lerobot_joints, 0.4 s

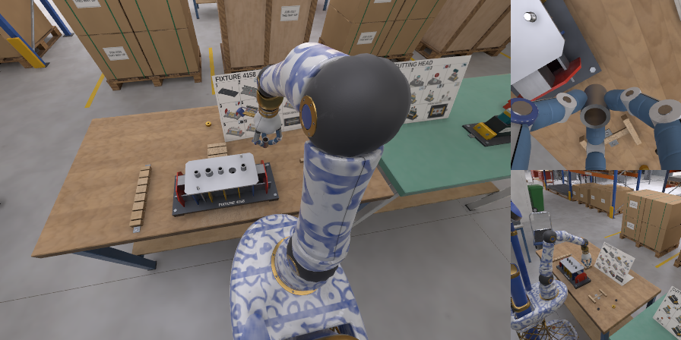R joints -17 9 -16 114 2 50 59, 469 17 196, 12 -1 -99, 52 -85 7, 19, tips 0 -18 146, 14 9 146, -16 9 146. Torso joints 522. Base. Camera 10 138 714, 54 -10 -83, -18 -98 0
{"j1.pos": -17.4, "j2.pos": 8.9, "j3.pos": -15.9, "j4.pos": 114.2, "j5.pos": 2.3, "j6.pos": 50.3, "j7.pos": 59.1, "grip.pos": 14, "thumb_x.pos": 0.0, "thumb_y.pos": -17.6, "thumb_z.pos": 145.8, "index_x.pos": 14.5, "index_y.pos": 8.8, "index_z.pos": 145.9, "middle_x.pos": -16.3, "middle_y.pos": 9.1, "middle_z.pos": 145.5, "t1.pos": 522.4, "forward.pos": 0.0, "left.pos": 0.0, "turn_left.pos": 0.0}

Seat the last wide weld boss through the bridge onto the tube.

{"j1.pos": -27.1, "j2.pos": 1.6, "j3.pos": -9.7, "j4.pos": 120.0, "j5.pos": -3.2, "j6.pos": 50.1, "j7.pos": 78.8, "grip.pos": 3, "thumb_x.pos": 0.0, "thumb_y.pos": -3.5, "thumb_z.pos": 139.3, "index_x.pos": -4.3, "index_y.pos": -2.2, "index_z.pos": 135.0, "middle_x.pos": 1.5, "middle_y.pos": -1.8, "middle_z.pos": 135.6, "t1.pos": 522.4, "forward.pos": 0.0, "left.pos": 0.0, "turn_left.pos": 0.0}
